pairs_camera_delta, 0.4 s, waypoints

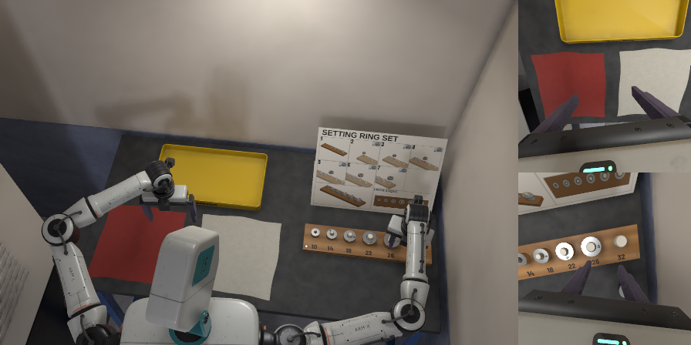R 463 248 1795, 6 49 87, 90 36 -26, 63. L -278 144 1777, 2 54 84, 100 1 -3, 128. Base. Camera 1739, -2 -54 -84

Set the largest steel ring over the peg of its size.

R: position x=+20 y=+47 z=-30 rotation rx=+3.7 ry=+12.1 rz=+15.6 | L: position x=+0 y=+0 z=+0 | base forward=+0 left=+0 turn_left=+0.0
